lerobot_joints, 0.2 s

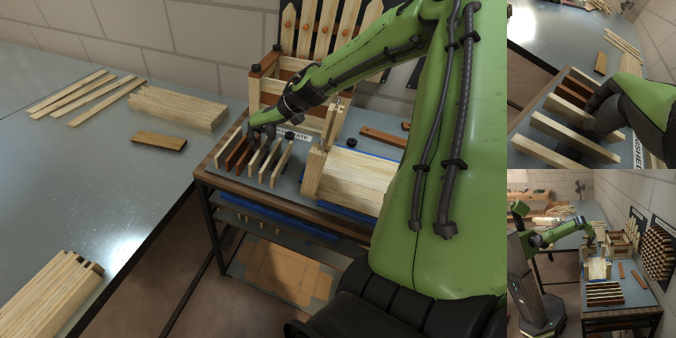R joints -41 128 97 19 108, 521 -359 913, -2 5 -100, 86 50 0, 5, tips 14 38 124, 24 57 125, 6 58 125, -10 42 56. Torso joints 615. Base. Head -35 47. Camera 115 -46 1370, 56 -39 -73, -58 -82 0
{"j1.pos": -41.1, "j2.pos": 128.1, "j3.pos": 96.8, "j4.pos": 19.0, "j5.pos": 107.6, "grip.pos": 5, "thumb_x.pos": 14.4, "thumb_y.pos": 37.8, "thumb_z.pos": 124.4, "index_x.pos": 24.0, "index_y.pos": 57.3, "index_z.pos": 125.3, "middle_x.pos": 5.9, "middle_y.pos": 58.1, "middle_z.pos": 125.1, "ring_x.pos": -9.9, "ring_y.pos": 42.4, "ring_z.pos": 56.0, "t1.pos": 614.8, "forward.pos": 0.0, "left.pos": 0.0, "turn_left.pos": 0.0, "pan.pos": -35.2, "tilt.pos": 46.9}

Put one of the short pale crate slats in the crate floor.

{"j1.pos": -39.6, "j2.pos": 127.8, "j3.pos": 94.9, "j4.pos": 23.9, "j5.pos": 108.9, "grip.pos": 0, "thumb_x.pos": 16.6, "thumb_y.pos": 51.3, "thumb_z.pos": 119.5, "index_x.pos": 22.7, "index_y.pos": 50.8, "index_z.pos": 123.0, "middle_x.pos": 5.4, "middle_y.pos": 52.9, "middle_z.pos": 122.8, "ring_x.pos": -9.9, "ring_y.pos": 42.4, "ring_z.pos": 55.9, "t1.pos": 614.9, "forward.pos": 0.0, "left.pos": 0.0, "turn_left.pos": 0.0, "pan.pos": -35.1, "tilt.pos": 46.9}
